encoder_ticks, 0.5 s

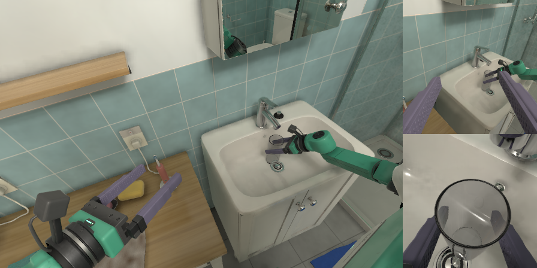R joints 4 42 -15 52 -62 29 -88, 528 -388 36, 74 22 -63, 29 -96 1, 62. L joints 3 37 24 126 -79 77 -26, 394 129 457, 47 -84 -26, -84 -52 18, 80. Torso joints 831. Camera 157 136 758, 64 -31 -70, -54 -83 -13
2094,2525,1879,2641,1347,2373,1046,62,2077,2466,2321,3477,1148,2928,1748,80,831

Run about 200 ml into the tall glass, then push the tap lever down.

2080,2535,1883,2660,1347,2370,1056,80,2076,2466,2322,3478,1148,2929,1749,80,831
